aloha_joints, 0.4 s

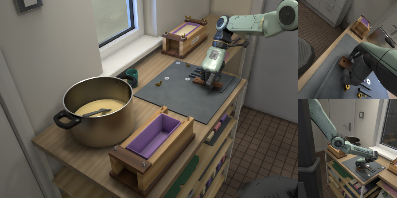R joints 77 25 46 32 -90 -123, 275 -410 18, 0 0 -100, 76 65 0, 20, tips 22 29 129, 23 83 130, 8 52 78, -14 50 70. Torso joints 802. Base. Camera 757 498 703, -17 -78 -60, -97 24 -4
[1.348, 0.439, 0.801, 0.561, -1.577, -2.152, 0.17, 0.022, 0.029, 0.129, 0.023, 0.083, 0.130, 0.008, 0.052, 0.078, -0.014, 0.050, 0.070, 0.802, 0.000, 0.000, 0.000]

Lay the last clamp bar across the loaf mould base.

[1.336, 0.362, 1.067, 0.573, -1.731, -2.040, 0.05, 0.022, 0.032, 0.128, 0.024, 0.078, 0.129, 0.008, 0.053, 0.076, -0.014, 0.051, 0.068, 0.802, 0.000, 0.000, 0.000]
